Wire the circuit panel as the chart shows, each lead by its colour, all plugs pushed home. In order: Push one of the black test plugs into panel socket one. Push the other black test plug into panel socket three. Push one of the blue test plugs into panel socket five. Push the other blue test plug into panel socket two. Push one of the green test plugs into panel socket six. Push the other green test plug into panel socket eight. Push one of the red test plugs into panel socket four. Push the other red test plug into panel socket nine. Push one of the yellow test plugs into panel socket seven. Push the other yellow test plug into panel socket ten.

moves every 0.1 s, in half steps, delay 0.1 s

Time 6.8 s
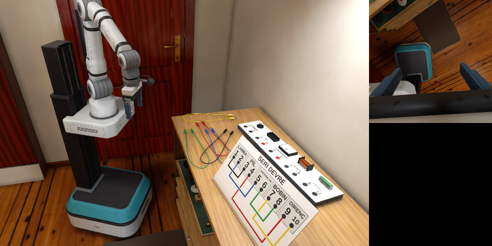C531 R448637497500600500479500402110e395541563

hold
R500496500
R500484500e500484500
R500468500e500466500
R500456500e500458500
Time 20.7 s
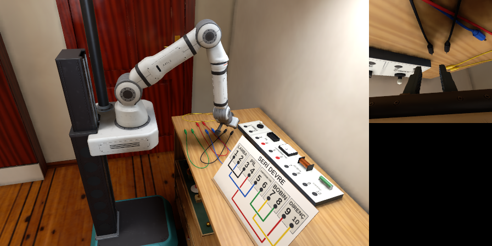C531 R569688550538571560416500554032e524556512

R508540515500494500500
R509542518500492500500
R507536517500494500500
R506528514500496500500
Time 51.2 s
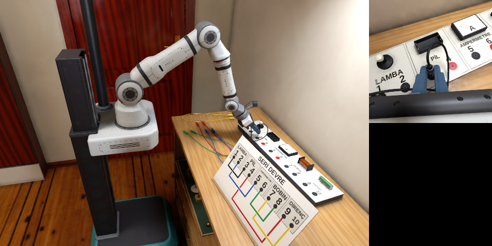C531 R604687536571571498499499400012e525560527

R498512499
R500510500
R500508500
R498506499
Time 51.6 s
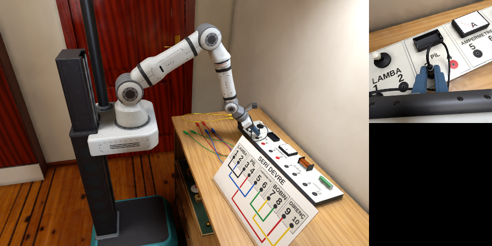C531 R603689536571571498499499400012e526562527

R501504498
hold
hold
R500508500
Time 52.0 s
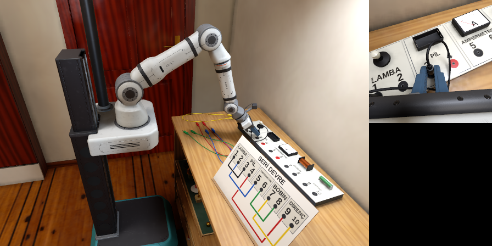C531 R603690536570571499499499400012e526563527

R500514500
R500518500
R500520500
R500518500
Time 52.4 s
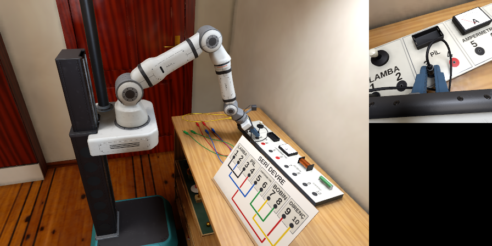C531 R603692536571571499499499400012e527564527

R500522500
R500524500
R502522501
hold
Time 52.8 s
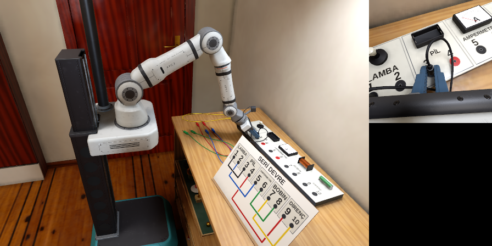C531 R603693536572570498499499400012e528566528

R500516500
R500512500
R500508500
R500506500
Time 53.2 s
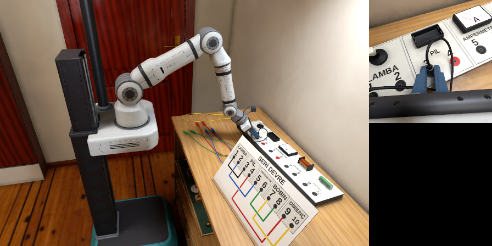C531 R603693536572570498499499400012e528566528

hold
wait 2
R500504500
R500504500499500502520
hold
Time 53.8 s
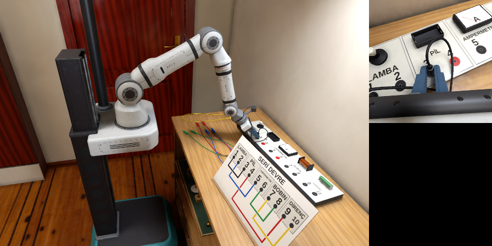C531 R603693536571570498499499400012e528566527

R500502500
hold
hold
R500500500
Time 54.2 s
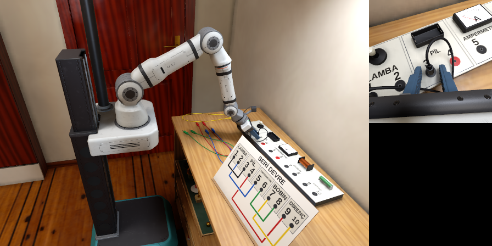C531 R603694536571571498499499400032e528566527

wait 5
R498500499
hold
hold
R500500500
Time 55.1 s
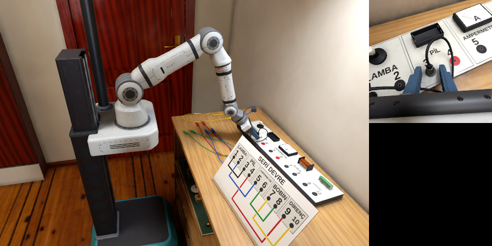C531 R603694536571571498499499400032e528566527

hold
R497496501
R485478501
R472458502501500503500
R461436504511510512500
R451428507522522522500
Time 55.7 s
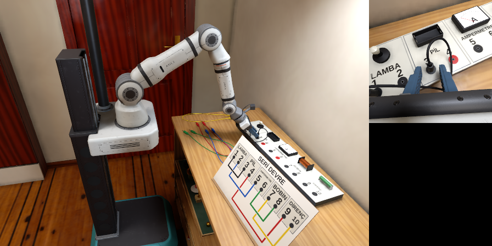C531 R600689536570571499499499400032e525561527

R437444511529526528500
R427466516531528533500
R426484520533528536500
R426494520532528538500
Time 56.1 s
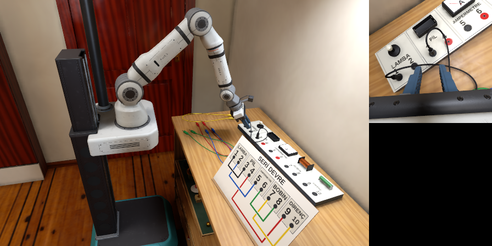C531 R587677538555584502479516404032e514546525

R427500518532528538500
R426500520532528538500
R428502521531528540500
R431502520531528540500
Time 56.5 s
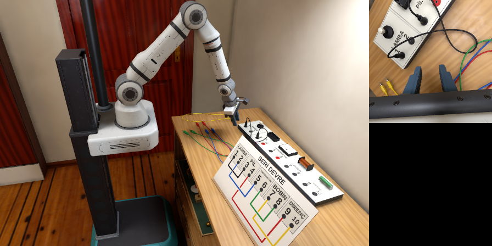C531 R571677542532594514454528416032e509540522

R434502516532528538500
R436500517532528538500
R438502518531530540500
R438506516529530539500
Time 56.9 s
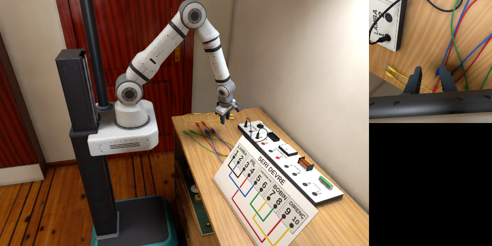C531 R557677546510594531429529435032e508539519

R443512515529528539500
R450520513529528541500
R457536509527528540500
R466546508524524537500
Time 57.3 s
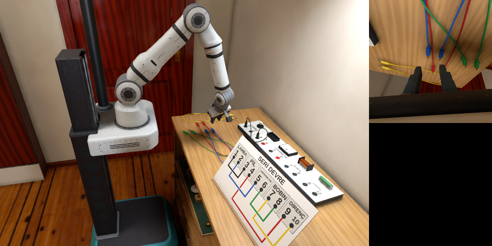C531 R544679549491586551410515458032e514543514

R479548506515514526500
R491542503504506514500
R496524501
hold
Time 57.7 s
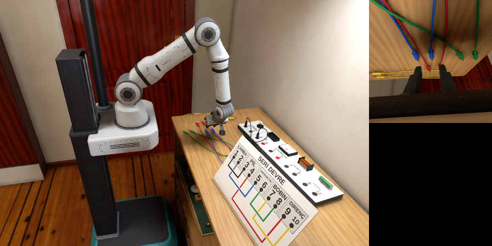C531 R539689550481577561404500471032e524555512

hold
hold
R499510496504498501495
R499518489510498503500
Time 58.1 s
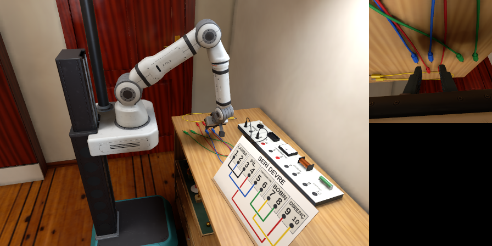C531 R539690550481577561404500471032e524555512

R501526490512496502500
R501528492512496502500
R499526496
R497522501501500503500
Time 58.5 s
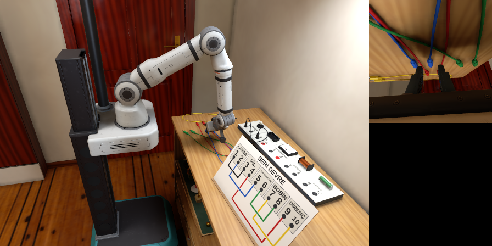C531 R539695548478572566405501468027e529563508

R493514521
R487508540500500500500
R485506548
R486508542
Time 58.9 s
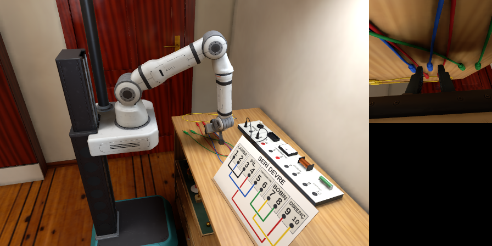C531 R538699553477571567405500468027e531566511

R492512525
R496516507
R500516500
R501512498
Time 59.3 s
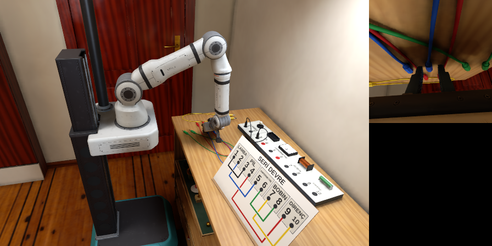C531 R536701558477571567405500468027e531568516

R500506500
hold
hold
R500504500499500502472
hold
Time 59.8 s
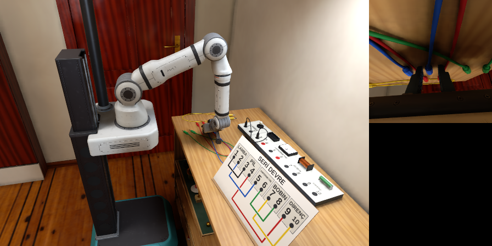C531 R536702558478571567405500468027e532570516

R500504500498500499500
hold
hold
hold
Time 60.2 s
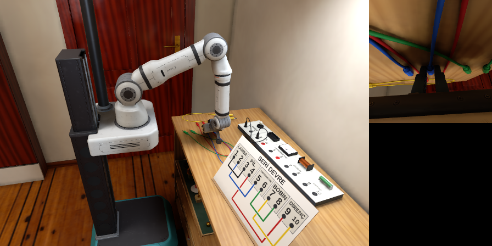C531 R536702558478571567405500468013e532570516

hold
hold
R500480500497496497500
R500454500495492490500
R501424498488484477500
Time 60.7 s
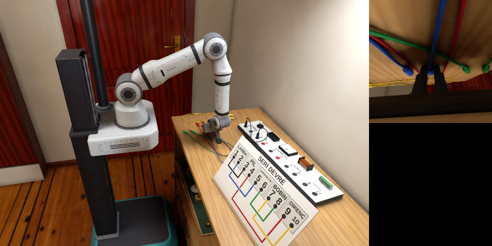C531 R536701558477571566406501467012e531568517

R503406497483476467500
R513398494481474460500
R521400488482476458500
R537408476481478456500
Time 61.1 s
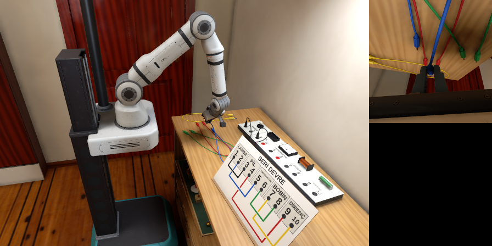C531 R537682558486582555414518452012e516546519

R555422467479482455500
R577448458477486459500
R594472450476488463500
R601490447474490464500
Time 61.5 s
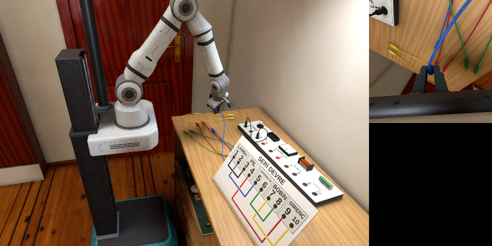C531 R549665551508591542431535437012e500532517

R603498447473492466500
R603500449473492468500
R605502450473490468500
R604502452474490469500
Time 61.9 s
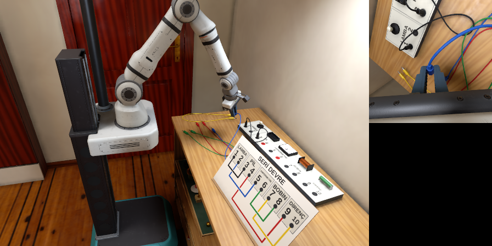C531 R571664540529592525445538425012e502533515

R604500452474492471500
R604500452472492470500
R604502452472492470500
R603502449474492471500
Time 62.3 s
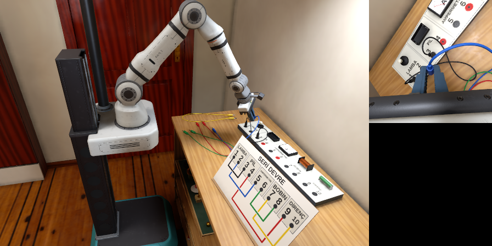C531 R594664530548587511460533414012e509539515

R601502447473494472500
R591502439473496472500
R571506430472496476500
R511520434473494487500
